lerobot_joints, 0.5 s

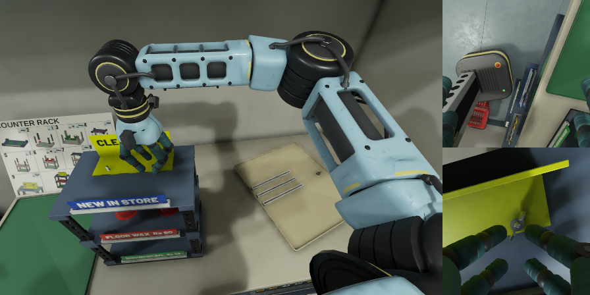R joints 108 27 -97 92 -75 90 15, 476 -72 1222, 0 0 -100, -65 -76 0, 15, tips 18 -16 131, 19 15 131, -19 16 131, -19 -16 131. L joints 117 104 -117 124 -91 91 13, 332 402 1121, -1 -9 -100, 99 -17 0, 112, tips 19 66 131, 19 -66 131, -19 -66 131, -19 66 131. Torso joints 873. Base. Head -32 44. Camera 123 -42 1577, 61 -38 -70, -53 -85 0
{"right_j1.pos": 107.6, "right_j2.pos": 27.1, "right_j3.pos": -97.5, "right_j4.pos": 92.2, "right_j5.pos": -74.5, "right_j6.pos": 89.8, "right_j7.pos": 14.8, "right_grip.pos": 13, "right_thumb_x.pos": 18.2, "right_thumb_y.pos": -15.8, "right_thumb_z.pos": 130.7, "right_index_x.pos": 18.6, "right_index_y.pos": 15.4, "right_index_z.pos": 130.8, "right_middle_x.pos": -18.6, "right_middle_y.pos": 15.7, "right_middle_z.pos": 130.9, "right_ring_x.pos": -18.6, "right_ring_y.pos": -16.0, "right_ring_z.pos": 131.0, "left_j1.pos": 116.8, "left_j2.pos": 103.6, "left_j3.pos": -117.4, "left_j4.pos": 124.3, "left_j5.pos": -90.7, "left_j6.pos": 91.1, "left_j7.pos": 12.6, "left_grip.pos": 100, "left_thumb_x.pos": 18.8, "left_thumb_y.pos": 66.4, "left_thumb_z.pos": 130.9, "left_index_x.pos": 18.6, "left_index_y.pos": -65.9, "left_index_z.pos": 130.7, "left_middle_x.pos": -18.6, "left_middle_y.pos": -66.0, "left_middle_z.pos": 130.9, "left_ring_x.pos": -18.6, "left_ring_y.pos": 65.7, "left_ring_z.pos": 130.8, "t1.pos": 873.0, "forward.pos": 0.0, "left.pos": 0.0, "turn_left.pos": 0.0, "pan.pos": -31.9, "tilt.pos": 44.1}

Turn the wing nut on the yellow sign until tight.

{"right_j1.pos": 106.5, "right_j2.pos": 31.6, "right_j3.pos": -95.0, "right_j4.pos": 99.6, "right_j5.pos": -81.9, "right_j6.pos": 91.9, "right_j7.pos": -60.8, "right_grip.pos": 14, "right_thumb_x.pos": 18.2, "right_thumb_y.pos": -15.9, "right_thumb_z.pos": 130.7, "right_index_x.pos": 18.6, "right_index_y.pos": 15.6, "right_index_z.pos": 130.7, "right_middle_x.pos": -18.6, "right_middle_y.pos": 15.6, "right_middle_z.pos": 130.8, "right_ring_x.pos": -18.6, "right_ring_y.pos": -15.7, "right_ring_z.pos": 130.9, "left_j1.pos": 116.9, "left_j2.pos": 103.6, "left_j3.pos": -117.4, "left_j4.pos": 124.3, "left_j5.pos": -90.7, "left_j6.pos": 91.2, "left_j7.pos": 12.5, "left_grip.pos": 100, "left_thumb_x.pos": 18.8, "left_thumb_y.pos": 66.2, "left_thumb_z.pos": 131.0, "left_index_x.pos": 18.6, "left_index_y.pos": -66.0, "left_index_z.pos": 130.6, "left_middle_x.pos": -18.6, "left_middle_y.pos": -66.9, "left_middle_z.pos": 131.3, "left_ring_x.pos": -18.6, "left_ring_y.pos": 65.8, "left_ring_z.pos": 130.7, "t1.pos": 872.4, "forward.pos": 0.0, "left.pos": -0.1, "turn_left.pos": 0.0, "pan.pos": -31.9, "tilt.pos": 44.1}
